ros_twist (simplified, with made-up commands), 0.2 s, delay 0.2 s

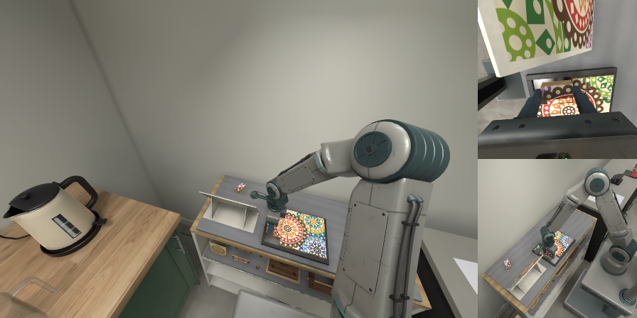R 436 154 883, 0 0 -100, 100 -3 0, 58. Base. Camera 6 174 1555, 75 22 -62, 28 -96 0

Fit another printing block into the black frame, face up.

twist: {linear: {x: -0.002, y: -0.007, z: -0.029}, angular: {x: 0.01, y: -0.04, z: 0.01}}
gripper: {position: 0.048}
cmd_vel: {linear: {x: 0.000, y: 0.000}, angular: {z: 0.00}}
